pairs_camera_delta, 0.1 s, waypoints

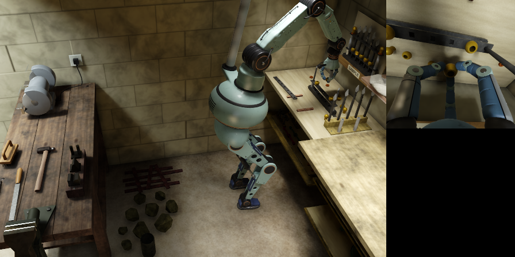R 834 -307 2227, 5 75 66, 14 -66 74, 24, tips 0 -20 146, 17 10 146, -18 10 146. Base. Camera 1963, 0 -79 -62

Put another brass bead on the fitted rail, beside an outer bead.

position x=-19 y=+2 z=-4 rotation rx=-0.1 ry=+0.8 rz=+1.0 grip=-15 thumb thumb_x=+0 thumb_y=+7 thumb_z=-3 index index_x=-10 index_y=-5 index_z=-5 middle middle_x=+8 middle_y=-4 middle_z=-4 | base forward=+0 left=+1 turn_left=+0.0
